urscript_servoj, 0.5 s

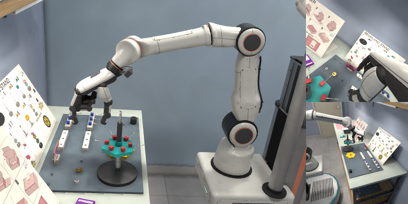R joints 1 0 105 -1 45 -22, 638 40 171, 0 7 -100, 100 8 0, 50, tips 21 20 176, 21 121 178, 9 62 106, -14 57 94, -30 56 85. Torso joints 334. Base. Camera 543 1111 721, -11 -91 -40, -99 8 9
servoj([0.0240, 0.0023, 1.8296, -0.0138, 0.7846, -0.3887])
rq_move(162)
set_thumb([0.021, 0.020, 0.176])
set_index([0.021, 0.121, 0.178])
set_middle([0.009, 0.062, 0.106])
set_ring([-0.014, 0.057, 0.094])
set_little([-0.030, 0.056, 0.085])
set_torso([0.334])
set_base([0.000, 0.000, 0.0000])

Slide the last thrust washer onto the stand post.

servoj([0.0801, 0.2261, 1.7335, 0.4354, 0.8426, -1.1689])
rq_move(205)
set_thumb([0.023, 0.034, 0.155])
set_index([0.024, 0.097, 0.156])
set_little([-0.030, 0.056, 0.084])
set_base([0.000, 0.000, -0.0001])
